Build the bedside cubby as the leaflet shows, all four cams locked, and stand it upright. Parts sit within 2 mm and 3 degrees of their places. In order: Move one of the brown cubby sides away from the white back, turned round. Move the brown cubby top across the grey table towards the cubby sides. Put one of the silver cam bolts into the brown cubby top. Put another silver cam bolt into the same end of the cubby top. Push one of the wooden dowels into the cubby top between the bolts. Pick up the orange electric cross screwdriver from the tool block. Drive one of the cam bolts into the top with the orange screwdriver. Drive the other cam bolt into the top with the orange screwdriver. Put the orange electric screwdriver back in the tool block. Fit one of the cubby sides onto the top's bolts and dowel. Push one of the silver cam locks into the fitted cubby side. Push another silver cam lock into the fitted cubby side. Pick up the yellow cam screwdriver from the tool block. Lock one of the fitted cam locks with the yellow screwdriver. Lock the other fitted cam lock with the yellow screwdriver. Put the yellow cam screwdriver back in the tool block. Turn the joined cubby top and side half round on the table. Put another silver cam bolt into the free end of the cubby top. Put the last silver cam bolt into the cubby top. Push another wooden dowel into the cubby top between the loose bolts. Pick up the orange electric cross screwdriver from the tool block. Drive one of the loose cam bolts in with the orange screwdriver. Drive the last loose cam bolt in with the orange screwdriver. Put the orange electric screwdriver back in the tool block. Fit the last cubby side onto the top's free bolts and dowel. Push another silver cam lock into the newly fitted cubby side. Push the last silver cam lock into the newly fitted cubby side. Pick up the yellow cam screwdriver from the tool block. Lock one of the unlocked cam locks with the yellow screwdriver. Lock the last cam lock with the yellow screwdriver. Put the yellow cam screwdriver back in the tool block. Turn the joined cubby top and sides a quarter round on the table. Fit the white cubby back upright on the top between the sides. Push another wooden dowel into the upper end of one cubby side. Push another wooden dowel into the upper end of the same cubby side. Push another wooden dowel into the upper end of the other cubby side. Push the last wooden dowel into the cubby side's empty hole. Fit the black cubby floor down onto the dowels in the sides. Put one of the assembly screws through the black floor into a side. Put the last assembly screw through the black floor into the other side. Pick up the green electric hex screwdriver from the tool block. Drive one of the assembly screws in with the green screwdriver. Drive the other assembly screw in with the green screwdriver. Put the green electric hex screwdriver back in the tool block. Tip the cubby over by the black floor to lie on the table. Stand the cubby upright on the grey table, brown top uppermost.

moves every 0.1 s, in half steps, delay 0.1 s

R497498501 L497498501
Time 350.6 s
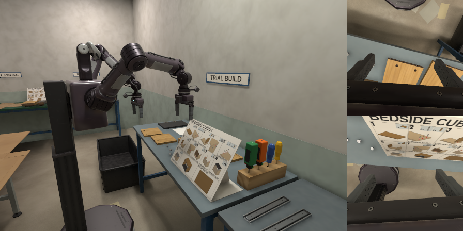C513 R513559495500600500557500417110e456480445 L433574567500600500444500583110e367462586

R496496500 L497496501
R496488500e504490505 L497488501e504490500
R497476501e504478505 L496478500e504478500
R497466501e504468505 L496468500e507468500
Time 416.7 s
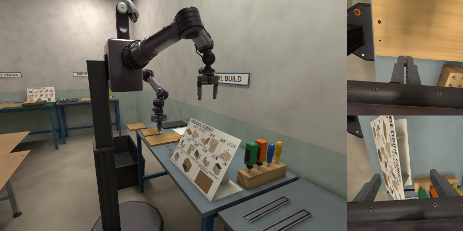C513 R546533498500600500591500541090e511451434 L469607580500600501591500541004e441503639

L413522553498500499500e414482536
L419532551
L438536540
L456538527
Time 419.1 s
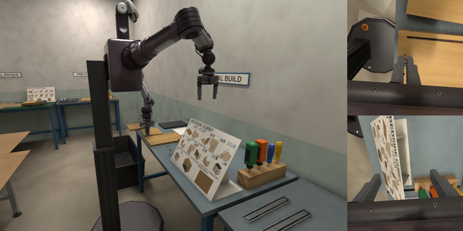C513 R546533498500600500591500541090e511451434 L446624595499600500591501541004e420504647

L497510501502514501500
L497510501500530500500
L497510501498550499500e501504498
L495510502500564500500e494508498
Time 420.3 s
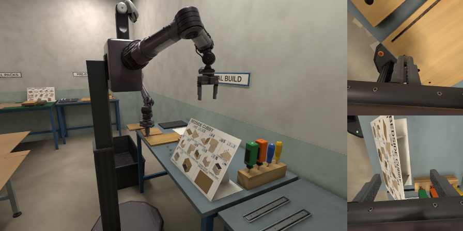C513 R546533498500600500591500541090e511451435 L446624595500600500593500464004e419504647

L495500502
L495492502
L497488501500486500500
L497492501500472500500
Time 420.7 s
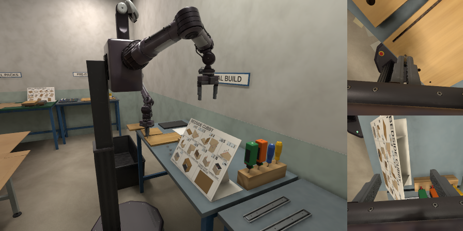C513 R546534498500600500591500541090e511451434 L445623595500600500594500465004e418504647

L496496498500466500500
L499496497500464500500
L499496497500466500500
L498496499500466500500
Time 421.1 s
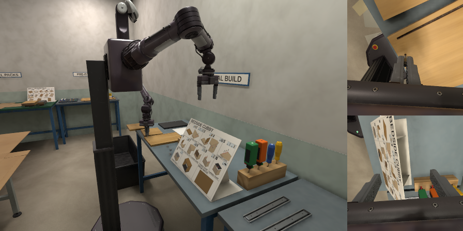C513 R546533498500600500591500541090e511451434 L445622595500600500600500491004e416504647

L498498499500466500500
L500498500500466500500
L499496502500466500500
L498496499500466500500
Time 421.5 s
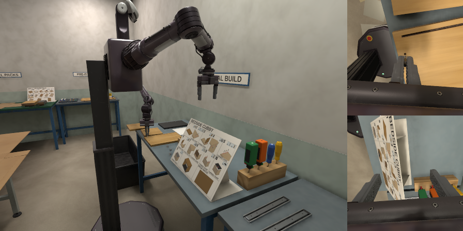C513 R546533498500600500591500541090e511451434 L445622595500600500599501517004e414505647

L498496499500466500500e503500499
L498498499500468500500
L500498500500480500500
hold
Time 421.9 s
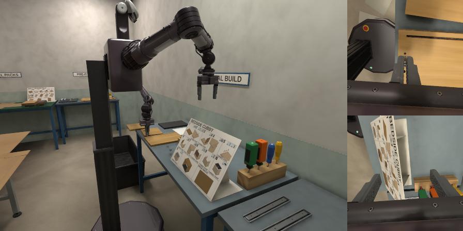C513 R546533498500600500591500541090e511451434 L446621595499600500592501540004e413505647

L498500499
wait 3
L496500498
hold
hold
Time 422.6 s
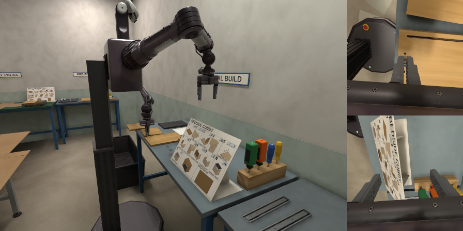C513 R546533498500600500591500541090e511451434 L445621595499600500591501541004e413505647

hold
L496506500501500498500
L496512500
L497512501499500497500
L500508500
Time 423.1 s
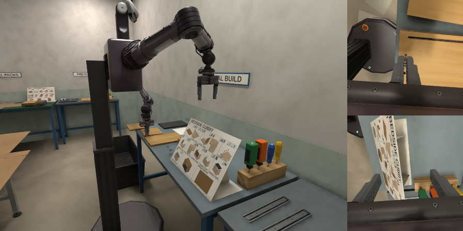C513 R546533498500600500591500541090e511451434 L445623595500600500591500541004e412506647

L498504499
L498502499
L500502500
L500502500
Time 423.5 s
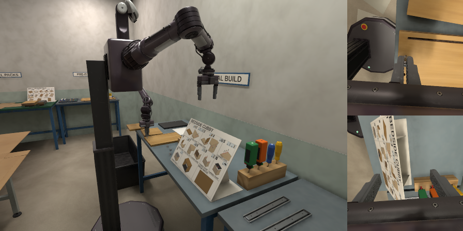C513 R546533498500600500591500541090e511451434 L445624595501600499591500541004e412506646

L498502499
hold
L496500498
hold
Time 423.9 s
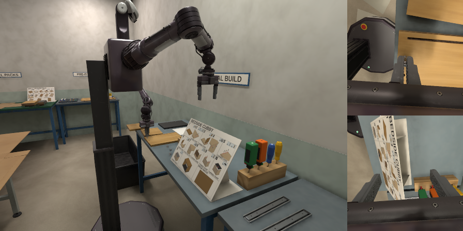C513 R546533498500600500591500541090e511451434 L445625595501600499591499541004e412507646

hold
L498500499
L498502499
L498506499500502500500
L496504498500514500500
L496504500500530500500
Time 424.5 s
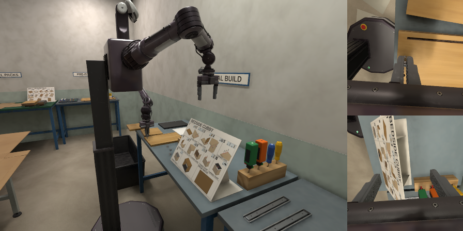C513 R546533498500600500591500541090e511451434 L445625595501600500593499537004e413507646

L496504500499550502500
L496504500501564503500
L496504500500570500500e523492501
L496504500500570500500
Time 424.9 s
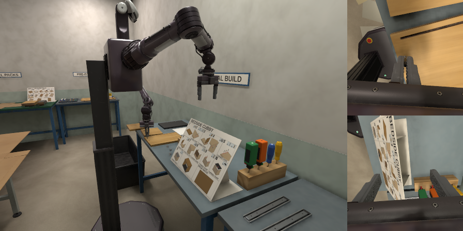C513 R546533498500600500591500541090e511451434 L445625595500600500600500501004e415506646

L496504500500556500500
L494504500500540500500
L493504501500522500500
hold
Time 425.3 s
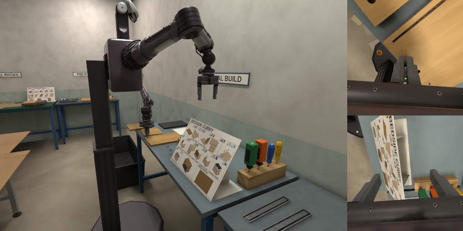C513 R546534498500600500591500541090e511451434 L445625595501600499594499465004e418504647

hold
L495502502501502503500
L495500502501502503518
hold
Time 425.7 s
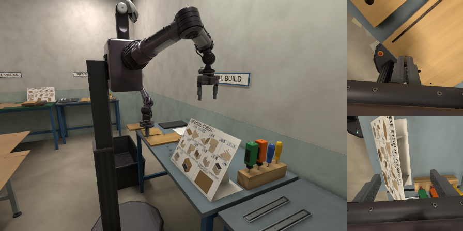C513 R546534498500600500591500541090e511451434 L445625595500600499593499464004e418504647

hold
hold
L498498499
hold
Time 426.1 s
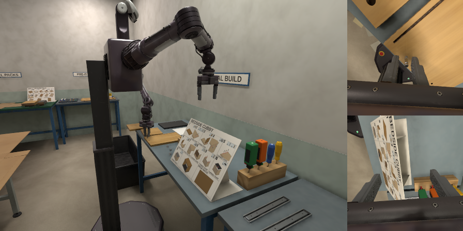C513 R546533498500600500591500541090e511451434 L445625595500600500593500463022e418504647

L501496498
L500484500
L498472499
L498468499
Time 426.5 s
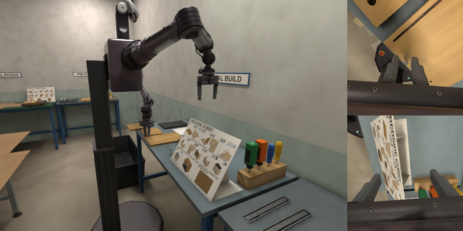C513 R546533498500600500591500541090e511451434 L445623595500600500593500463022e418503647

L498468499
L497480501
L498494499
hold
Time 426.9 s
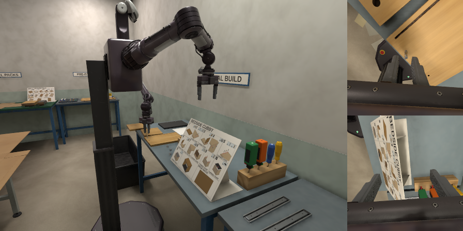C513 R546533498500600500591500541090e511451434 L445617595500600500593500463022e415500648

hold
B500499500
B500492500
B501480499
B501471499
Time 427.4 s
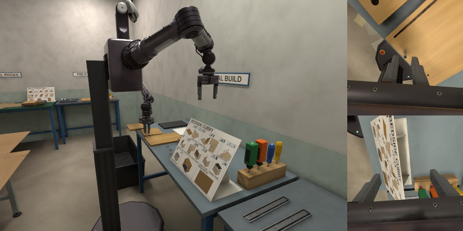C513 R546533498501600499591500541090e512451433 L445618594500600499593500463022e416501647

B501472499
L504496491 B500482499
hold
hold
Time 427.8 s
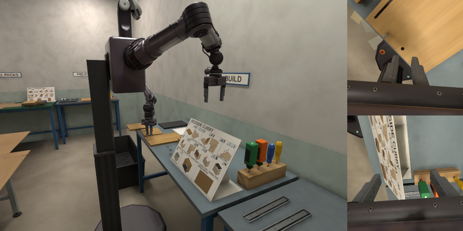C513 R553534484500600501591500541090e516451423 L452617582499600501593501463022e421501637

hold
hold
hold
hold
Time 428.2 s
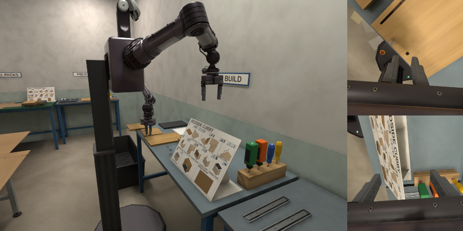C513 R550533489501600499591500541090e516450424 L449618586500600499593500463022e420500638

hold
hold
hold
L499500502
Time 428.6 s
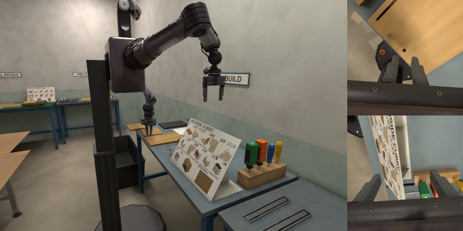C513 R551534486500600500591500541090e516451423 L451617584500600500593500463022e421501637

L516494493
L537486483
L561480471500498500500
L579476461500496500500
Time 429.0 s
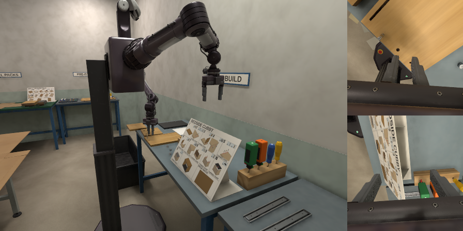C513 R551533488500600500591500541090e516451424 L456616582500600499593500463022e424501637

L586476457500492500500
L586478459500488500500
L585482461500486500500e579510461
L585484461500482500500
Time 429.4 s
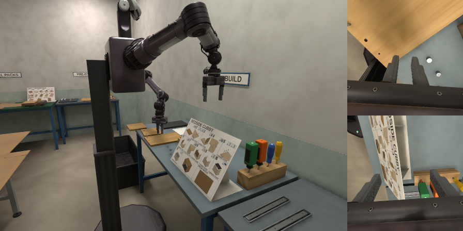C513 R551534487500600500591500541090e516451423 L475611573500600499595500470022e440505631

L587486460500478500500
L587488460501474498500
L586492459501472498500
L586496459500470500500
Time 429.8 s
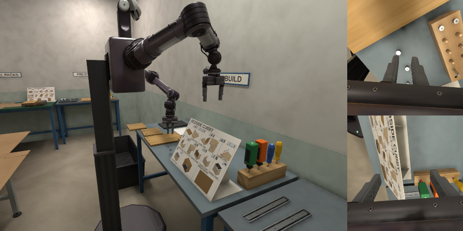C513 R551534487500600500591500541090e516451423 L495608564500600500599500487022e455507621

L583498460500466500500
L580498463501466498500
L577498464501466498500
R496498500 L576498466500466500500
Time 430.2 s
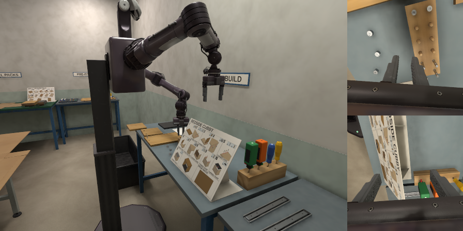C513 R551534487500600500591500541090e516451423 L514608555500600500599500513022e467510607

L577498464500466500500
L574500465501468498500
L555510475501476498500
L531520487501486498500
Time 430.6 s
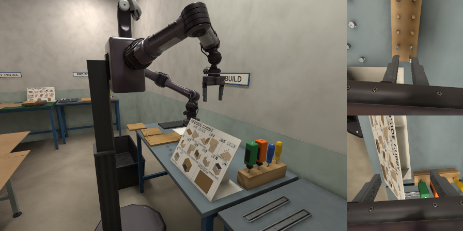C513 R551534487500600500591500541090e516451423 L531608547500600500593500537022e476511590

L512516496
hold
hold
hold
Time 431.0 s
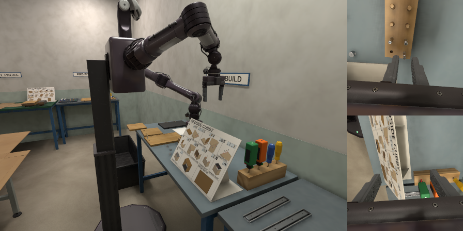C513 R551533487500600500591500541090e516451423 L534611546500600500591500541022e477512583

hold
hold
L496510498
L497520497
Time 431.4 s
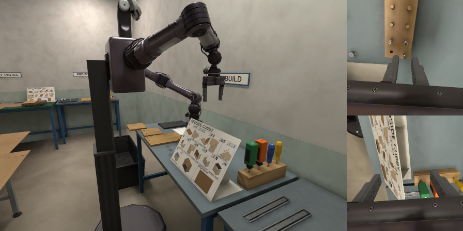C513 R551534487500600500591500541090e516451423 L535612546500600500591500541022e477512583

L497522497
L496520500
L495520502
L496518500
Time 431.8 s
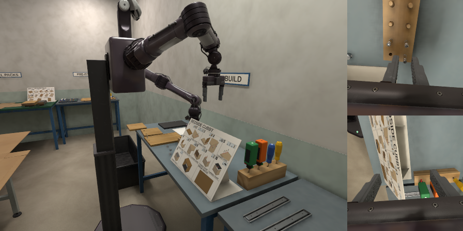C513 R551534487500600500591500541090e516451423 L534617545500600500591500541022e477514580

L496510500
hold
hold
L497498503500498500478
hold
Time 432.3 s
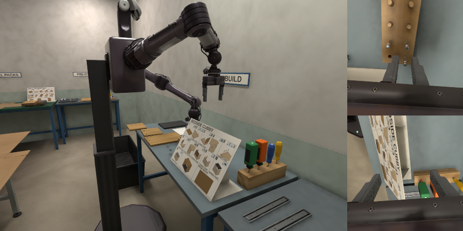C513 R551534487500600500591500541090e516451423 L534619545500600500591500541022e477515578

hold
hold
hold
hold
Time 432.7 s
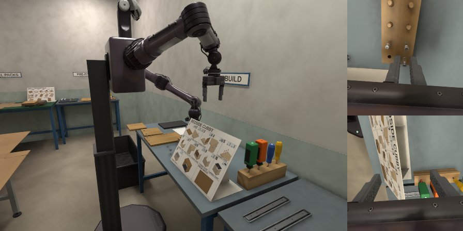C513 R551534487500600500591500541090e516451423 L534619545500600500591500541010e477515578

hold
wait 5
L495496502
hold
hold
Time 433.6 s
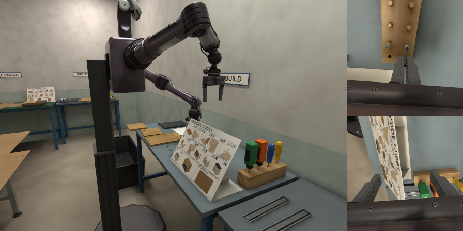C513 R551534487500600500591500541090e516451423 L534619545500600500591500541004e477515578

hold
L496484500
L493468501
L490450504e505476530
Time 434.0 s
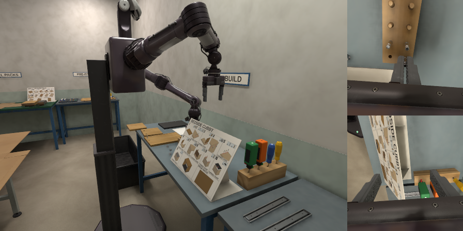C513 R551534487500600500591500541090e516451423 L534617545500600500591500541004e477514581

L481440505
L449452518
L417472529
L401488536
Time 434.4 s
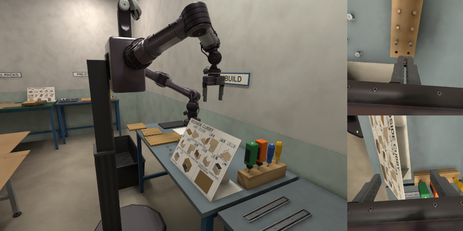C513 R551534487500600500591500541090e516450423 L529607547500600501591499541004e475511591

L397496536
L398500534
L400500533
L402500534
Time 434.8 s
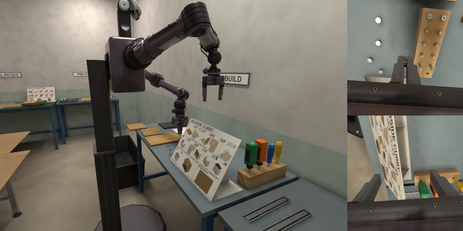C513 R551533487500600500591500541090e516451423 L508606555501600500591499542004e463513609

L400500535e440494558
L399500537e437490554
L401500536e432490550
L401506536e427490546
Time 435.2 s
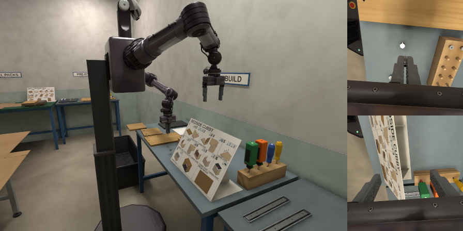C513 R551534487500600500591500541090e516451423 L486606563500600500591499541004e449512622

L402516534e424490543
L407528533
L414538530
L433542522
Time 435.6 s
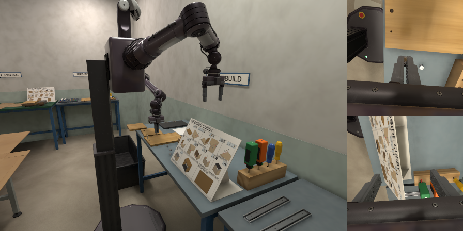C513 R551534487500600500591500541090e516451423 L465609570500600500591500541004e432510631

L455544516
L477540508
L493530501
L498516499
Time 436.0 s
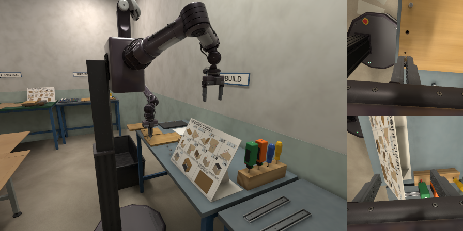C513 R551533487500600500591500541090e516451423 L454619574500600500591500541004e423511633

hold
hold
hold
hold
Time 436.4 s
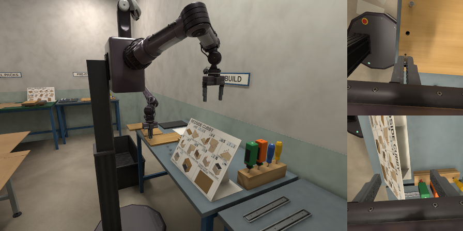C513 R551534487500600500591500541090e516451423 L454621574500600500591500541004e423512632

L500500500
L502500501
hold
hold
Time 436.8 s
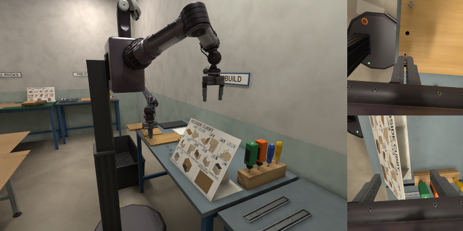C513 R551533487500600500591500541090e516451423 L455621574500600500591500541004e424512632

L498500499
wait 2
L499506497498500499500
L498512495
L498512495
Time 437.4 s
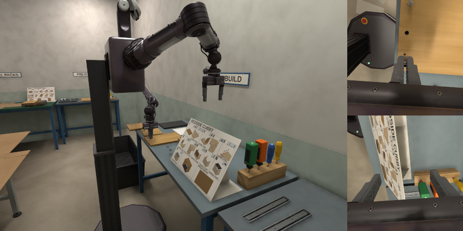C513 R551533487500600500591500541090e516451423 L455621574500600500591500541004e424512632

L498512499
L498510499
L498508499
L498508499
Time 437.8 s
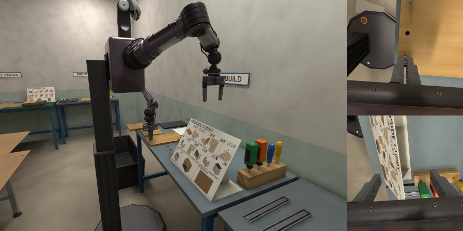C513 R551533487500600500591500541090e516451423 L455624573500600499591500541004e424513631

L498506499500502500500
L498506499498516499500
L498506499498532499500
L496506498500548500500e522492500
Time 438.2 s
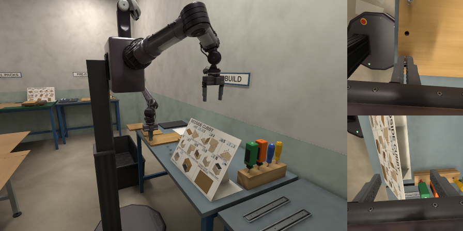C513 R551533487500600500591500541090e516451423 L455625573501600499594500533004e425513631

L496506498500562500500
L494506500499570502500
L494506500499568502500
L493506501500556500500
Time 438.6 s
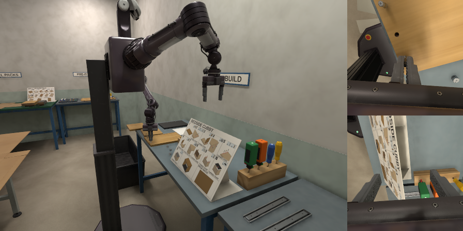C513 R551534487500600500591500541090e516451423 L455625573500600499600500494004e429511632

L493506501500542500500
L493506501500522500500
L493506501499508502500
hold
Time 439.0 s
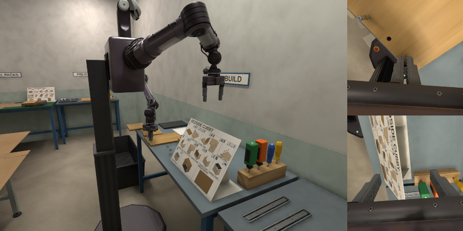C513 R551534487500600500591500541090e516451423 L455625573501600499593499464004e431510632

hold
L493502501
L493500501502500501518
hold
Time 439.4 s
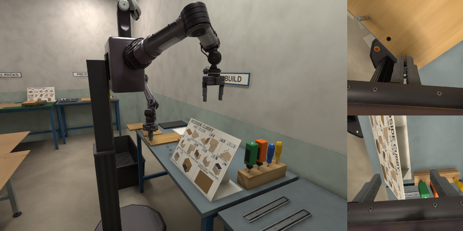C513 R551534487500600500591500541090e516451423 L455625573500600499593499464004e431510632

hold
hold
hold
hold
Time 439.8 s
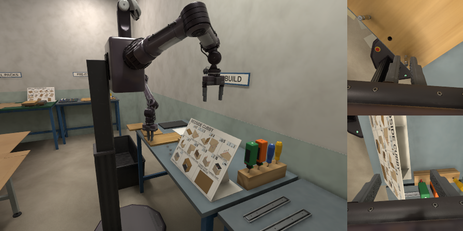C513 R551533487500600500591500541090e516451423 L454625573500600499593500464022e431510632

L500496500
L500484500e507488505
L500472500
L498466499
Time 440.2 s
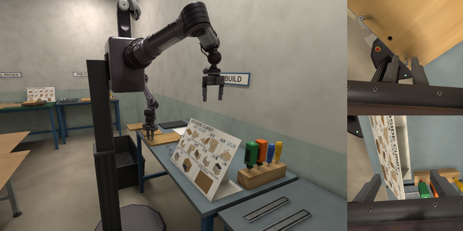C513 R551533487500600500591500541090e516451423 L454624573500600500593500464022e431509632

L497468501
L497480501
hold
hold
